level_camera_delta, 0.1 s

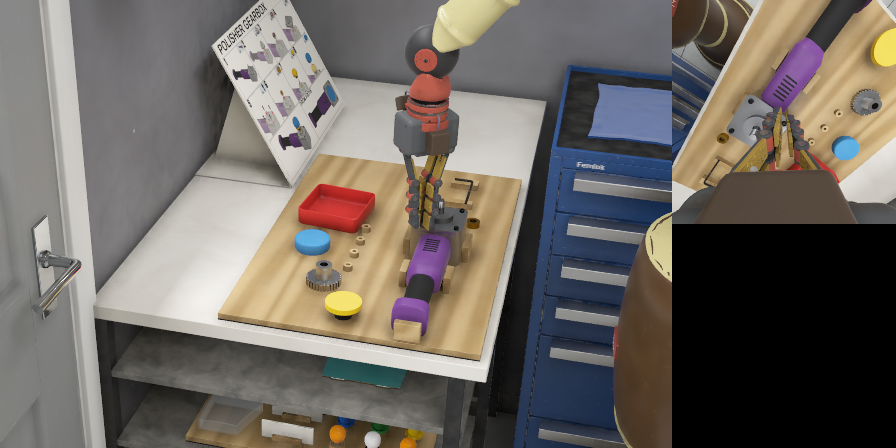R 157 847 1600, 0 100 0, -91 0 -42, 6. Base. Camera 943, 1 48 88, 100 -2 0

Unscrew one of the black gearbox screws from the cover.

R502501500501475499494 B500500500
